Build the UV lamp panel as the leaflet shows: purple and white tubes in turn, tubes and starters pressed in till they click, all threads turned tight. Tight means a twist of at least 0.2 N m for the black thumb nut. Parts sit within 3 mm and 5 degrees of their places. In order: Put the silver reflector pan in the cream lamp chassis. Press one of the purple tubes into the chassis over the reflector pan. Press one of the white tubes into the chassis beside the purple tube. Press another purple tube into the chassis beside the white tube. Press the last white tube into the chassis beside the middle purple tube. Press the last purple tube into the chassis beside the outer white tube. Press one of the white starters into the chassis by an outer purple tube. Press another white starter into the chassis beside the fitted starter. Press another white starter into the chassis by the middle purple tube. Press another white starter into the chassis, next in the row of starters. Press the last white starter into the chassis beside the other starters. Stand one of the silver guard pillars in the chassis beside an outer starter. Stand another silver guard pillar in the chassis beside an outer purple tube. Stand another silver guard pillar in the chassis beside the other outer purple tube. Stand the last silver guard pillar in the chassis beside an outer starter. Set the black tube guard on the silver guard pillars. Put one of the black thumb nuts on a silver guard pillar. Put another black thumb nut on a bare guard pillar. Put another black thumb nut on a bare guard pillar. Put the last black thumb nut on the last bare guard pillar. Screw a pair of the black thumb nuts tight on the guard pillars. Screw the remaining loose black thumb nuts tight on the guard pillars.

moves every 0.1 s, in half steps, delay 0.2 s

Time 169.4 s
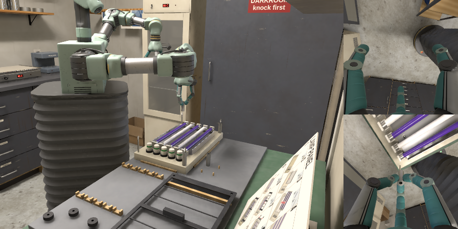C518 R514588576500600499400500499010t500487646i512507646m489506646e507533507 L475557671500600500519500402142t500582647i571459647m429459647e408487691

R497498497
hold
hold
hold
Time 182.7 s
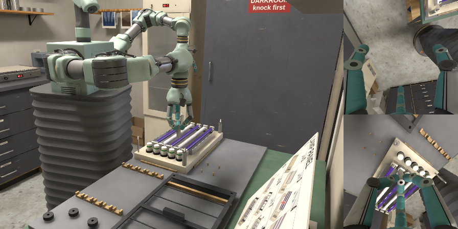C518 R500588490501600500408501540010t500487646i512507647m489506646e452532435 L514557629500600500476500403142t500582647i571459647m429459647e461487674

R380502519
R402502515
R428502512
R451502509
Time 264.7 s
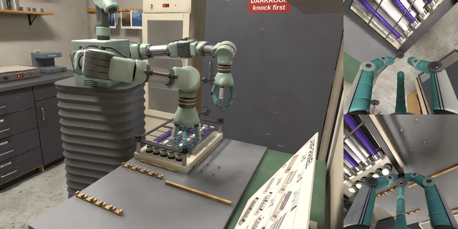C518 R512601470500600499502499400020t500484646i515509646m483510646e445529455 L558585552500600500432500573036t500526647i522487647m478487647e518527611

L497558503
L497552503
L497542503
L497530503
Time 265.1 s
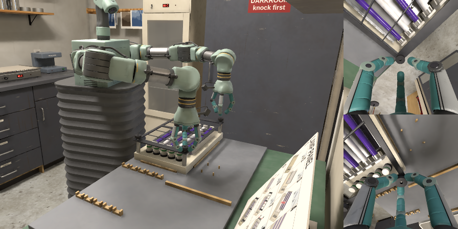C518 R512601470500600499502499400020t500484646i515509646m483510646e444529455 L558595551500600500432500573036t500526647i522487647m478487647e519533610

L497516503
hold
hold
hold
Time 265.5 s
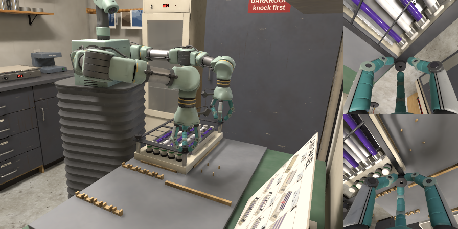C518 R512601470500600499502499400020t500484646i515509646m483510646e444529455 L558600551500600500432500573036t500526647i522487647m478487647e519536610

Rt499513494i481492490m520490489 Lt500495500i495503500m505503500
R497500500500502500500t499514493i480492489m521489488
R497500500500504500500t499514493 L497496503500504500500t500495500
R497500500500512500500t499514493 L497496503500510500500t500495500i495503500m505503500
R497500500500530500500t499514493 L497498503500530500500t500495500i495503500m505503500
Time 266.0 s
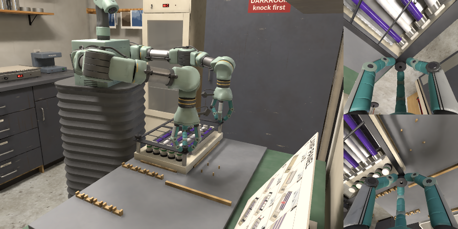C518 R512601470500600500501500400019t500484646i515509646m483510646e444529455 L558600551500600500432500573027t500521647i518489647m482489647e519536610

R497500500500552500500t499514493 L495498504500554500500t500495500i495503500m502501500
R499500498498580501500 L497498505500588500500t500496498i495503497m506503497
R499500498498600501500 L497498505500614500500t500490495i488508493m514507493
R499500496498612501500 L498498504500632500500t500485492i481512488m522511487
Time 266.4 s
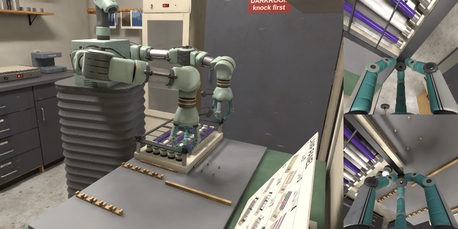C518 R512601470499600500474500403019t500484646i516509646m484510646e444529455 L558600551500600500456500590022t500518647i516490648m482491648e519535610

R499498496500616500500 L497498503500638500500t500485492i480513487m522512486
R496498495500616500500 L497496503500640500500
R496500495499616498500 L497496503500640500500i480511488
R495500494497616500500 L497496503500638500500m521511487
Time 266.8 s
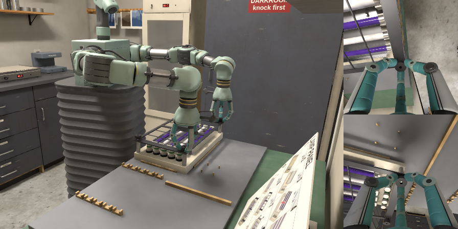C518 R513601470499600501419499442019t500484646i515509646m483510646e444532455 L558601551500600500536500593020t500517646i515492646m484491646e518534610

R495498494498618501500 L497496503500638500500m521511488
R493498495500618500500 L495496504500638500500
R493500495500618500500 L495496504500640500500
R492498496500616500500 L494496502500640500500
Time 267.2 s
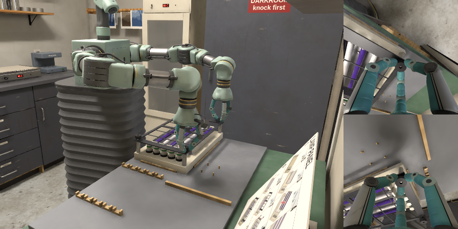C518 R513601469499600501400499508019t500484646i515509646m483510646e444534455 L558601551500600500594500535020t500517646i515492646m484491646e518532609

R492498496498616501500 L494496502498640501500
R490498498498618501500 L494496502498640501500
R490498498498618501500 L495496504500640500500
R490498498500618500500 L494496502500640500500
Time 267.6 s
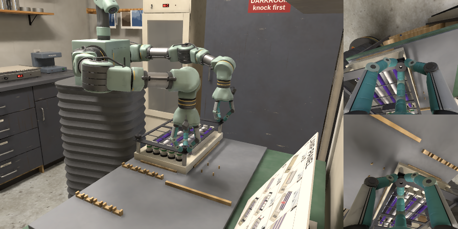C518 R512601469500600501436499577019t500484646i514509645m482510646e442537454 L559601551500600500582500443020t500518646i515492646m484491646e518531609

R490498500500616500500 L494496502500638500500
R490498500498616501500t499513494 L494494505500638500500
R491498502498616501500 L494494505499638498500
R491498502498618501500t499512494i482491490 L494496505500640500500
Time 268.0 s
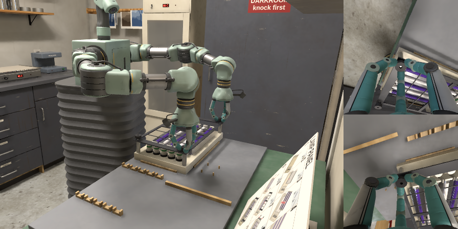C518 R512601469501600501492499600019t500485645i514510645m482510646e441540454 L559601551500600500522500402020t500518646i515492646m484491646e518530609

R493498504500618500500 L494496505500640500500i480509488
R493498504500618500500 L494496505500640500500
R494498505500616500500 L494494505500640500500
R494498505498616501500t499511494 L495494507500638500500
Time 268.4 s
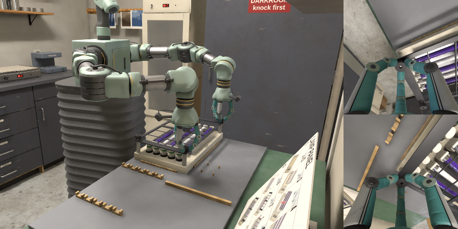C518 R511601469502600500566499575019t500486645i515510646m482511646e441543454 L558601551500600500432500426020t500518646i515492646m484491646e518529609

R495498504500616503500t499511494e513514507 L497494505500638500500
R497498505501618502500t499511494 L497494505500638500500
R497498505500612500500t499511494m522487487 L497494505500632500500
R495498504500578500500t499511495i480491489 L497494505500592500500
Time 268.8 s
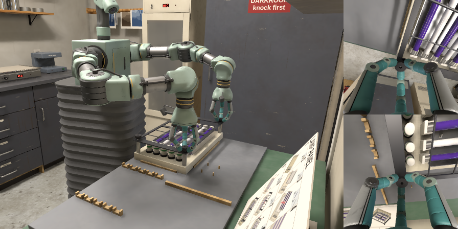C518 R511601470501600500597499523019t500486645i515510646m483512646e441546454 L558601551500600500400500492020t500517646i515491646m484491646e518529609

Rt499511495 L497494505500546500500
R496498501500512500500t499511495
Rt499511494
Rt499511494
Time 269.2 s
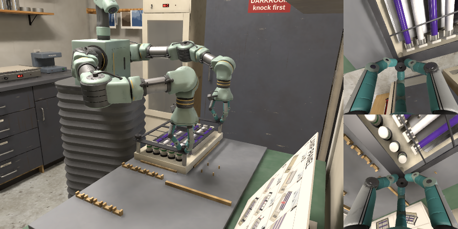C518 R511601470501600500599499490019t500486645i515510646m483512646e441547455 L558601551500600500405500532020t500517646i515491646m484491647e518529608

R496498501498500501500t499508496i485493492m517490491 Lt500489495i485507492m517508491
R496498501498494501500t500503499i494498498m506496498 L497496505500494500500t500496499i495503498m506503498
R497498500500482503500t500499500i501500500m499500500 L498496504500482500500t500501500i501500500m499500500
R497498500501444502500t500498500i501501500m498501500 L498496504500444500500t500502500i501499500m498499500
R499498498501402502500t500497500i502501500m497501500 L497496503500404500500t500503499i502498499m497498499
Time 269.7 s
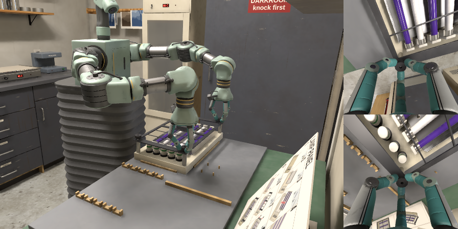C518 R511601470501600499600499493021t500485646i516511646m482512647e442547455 L558600551500600500404500528022t500519647i517491647m483491647e518529608

R499498498500370500500t500496500i503501500m497502500 L497498503500376500500t500504499i502497499m496498499
R502496499500360500500t500492501i506502500m495503500 L497500503500368500500t500506500i505496500m495497500
R500496500500360500500i506501500m496502500 L495500504500366500500t500504500i504497500
R500494500498360501500t500495501i503501500m499500500 L495498504499366498500
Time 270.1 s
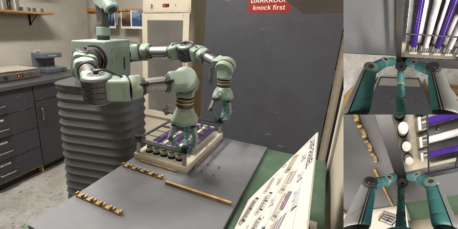C518 R511601470500600500582500557030t500480646i520513647m479514647e442544454 L559600551500600500407500464031t500523646i520489646m480488646e517529608

R500496500498360501500t500497500i501500500 L495498504499364498500t500501500e501516494
R500494500498360501500 L497498503500364500500
R500496503500360500500m501499500e507478502 L497498503500364500500
R500494503500360500500m500499500 L497496503500366500500
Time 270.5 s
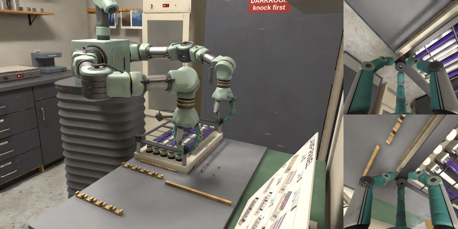C518 R511601469500600500521500598037t500475647i523514647m477514647e442541454 L559600551500600500454500411036t500526646i522487646m477487647e518530608

R498496501500360500500 L495496504500366500500
R497498503500360500500 L494500505500366500500
R498498504500360500500 L495498504500364500500
R498496504500360500500 L498496504500364500500
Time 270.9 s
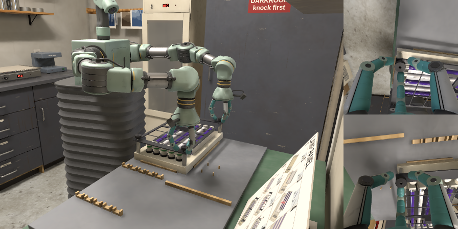C518 R512601469500600499439500580037t500474646i523514647m477513647e443536454 L558601551500600500534500406036t500526646i522487646m477487647e518531608

R498496501500360500500 L498496504500364500500
R497496503500360500500 L497498505500366500500
R498496501500360500500 L495498504500366500500
R497496503500360500500 L495498504500366500500e498518494
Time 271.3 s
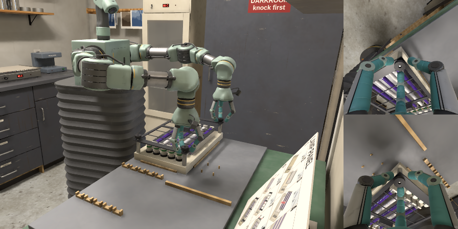C518 R512601469500600500400500506037t500474646i523514647m477513647e443533454 L559601551500600500593500462036t500526646i522487646m477487647e518531608

R500496503502360499500 L495496504500364500500
R497498503502360499500 L495498504500364500500
R498496504500360500500 L497496505502364499500
R497496503500360500500 L495498504500366500500
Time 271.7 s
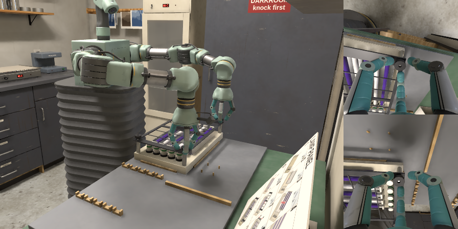C518 R512601469500600500430500428037t500474646i523514647m477513647e443531454 L559601551500600500591500542036t500526646i522487646m477487647e518533609

R500496503500358500500 L495498504500366500500
R498496501500360500500 L497498503500366500500
R497498503500360500500 L498496504500364500500
R497496503500360500500 L497496503500364500500
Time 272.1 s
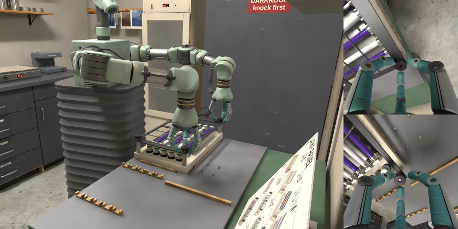C518 R512601469500600501509501400037t500474646i523514647m477513647e443529455 L558601551500600500530500595036t500526646i522487646m477487647e518534609

R497498503500358500500 L495498504500364500500
R500496503500366500500 L495498504500374500500
R500496503500408500500 L497498505500412500500
R498496504500454500500 L497496505500456500500
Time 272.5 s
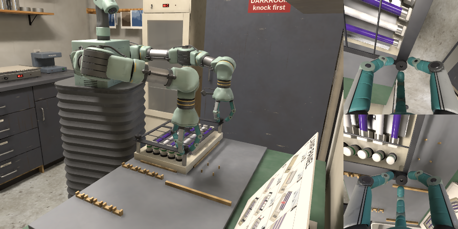C518 R511601469500600501582501442037t500474646i523514647m477513647e444527455 L558601550500600500450500586036t500526646i522487646m477487647e518535609

hold
hold
L497496503499500498500
hold
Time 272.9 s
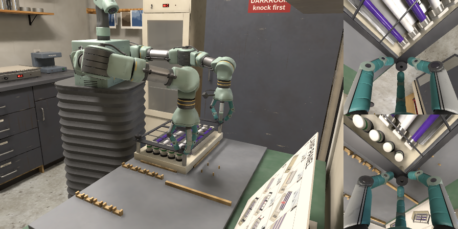C518 R511601469500600500595501470037t500474646i523514647m477513647e444526455 L558601551500600500427499569036t500526646i522487646m477487647e518536609

hold
L497498505
hold
hold
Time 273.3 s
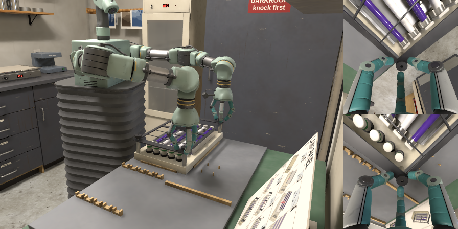C518 R511601469500600500595501469037t500474646i523514647m477513647e444526455 L559600551500600500427500568036t500526646i522487646m477487647e518535609

hold
hold
R498496504
hold
R499496506
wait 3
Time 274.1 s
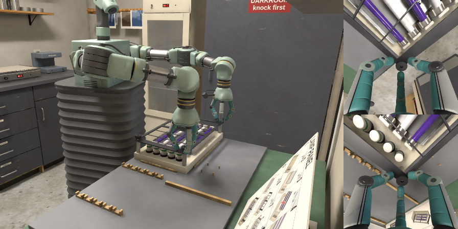C518 R512601469500600500595501469037t500474646i523514647m477513647e444526455 L559601551500600500427500569036t500526646i522487646m477487647e518536609

Rt500504500i496498500m504498500 Lt500497500i497502500m504502500
Rt500505500i496497500 Lt500496500
R497496503500504500500i496497500m504498500 L495498504500504500500i496502500m505502500
R497496503500512500500t500505500i495497500m504498500 L495498504500512500500t500496500i496502500m505503500
R497496503500530500500t500505500i499500500m504498500 L495498504500530500500t500496500i496502500m504503500
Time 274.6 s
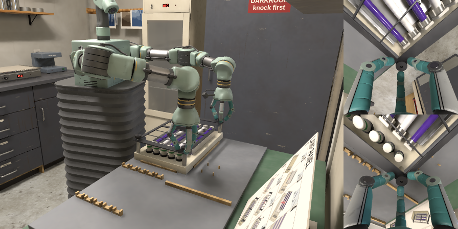C518 R512601469500600501595501469030t500478646i520512647m480511647e444526456 L559601551500600500427500569030t500523646i520488646m480489647e518536609

R498498501500554500500t500505500m504498500 L497496503500554500500t500496500i496502500m504503500
R498498501500588500500t500505500i500500499m504497500 L497496503500586500500t500501500i496502500m501500499
R498498501500618500500t500502499i495497498m503498499e507506502 L497496503500614500500t500498499i498502499m505502498
R500498503499636498500t500508496i487492494m510494494 L498498504500632500500t500491496i491507495m513506494
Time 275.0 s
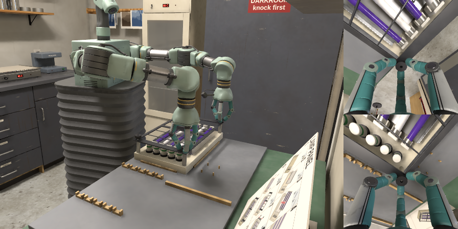C518 R512601469499600501586501449024t500482647i520511647m484510647e444527455 L558601551500600500444500583024t500520647i516490647m483491647e518535609

R500496503499642498500t500514492i479489489m516491489 L498498504500638500500t500484493i484511490m519510490
R500496503499642498500t500517491i477489488m518490489 L498498504500638500500t500482492i482512488m520511488
R500496500500644500500i479490489m517491490 L498496504500638500500m517512489
R500496500500644500500i479489489 L498496504500638500500t500484492
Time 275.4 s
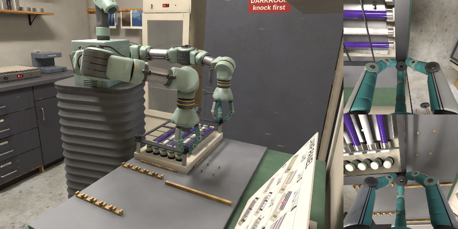C518 R511601470500600501522501403019t500483646i518510646m487507645e443528455 L558601551500600500519500598020t500520646i515490646m486491646e518534609

R500496497500644500500t500516492 L498496504500638500500m516513489
R500496497497644500500i480489489m517493490 L498496504500638500500i482513488
R499496496497644500500 L498496504499638498500
R497496497497644500500 L500496503499638498500
